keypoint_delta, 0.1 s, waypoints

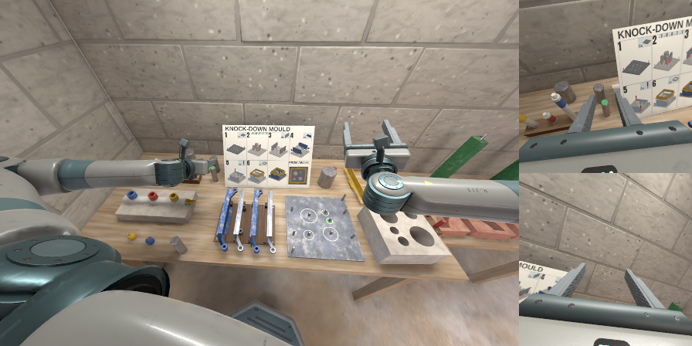R 322 282 469, 24 -2 97, 95 -22 -24, 94. L -228 508 560, 13 57 81, 99 -3 -14, 46. Base. Head 21 46. Camera 1481, 0 72 69, 100 0 0

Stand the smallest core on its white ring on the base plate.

R489488503519524500515523488 L505507494483505505482500497 B500499500
